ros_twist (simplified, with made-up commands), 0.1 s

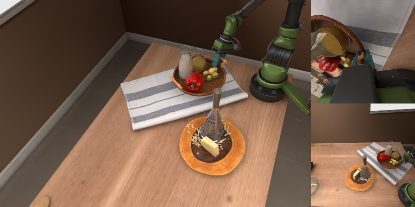R 191 -177 89, 37 16 -91, -90 -19 -40, 15. Camera 712 646 957, -14 -62 -77, -94 32 -9

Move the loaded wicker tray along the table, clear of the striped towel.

twist: {linear: {x: 0.042, y: 0.017, z: 0.032}, angular: {x: 0.11, y: -0.03, z: -0.05}}
gripper: {position: 0.000}
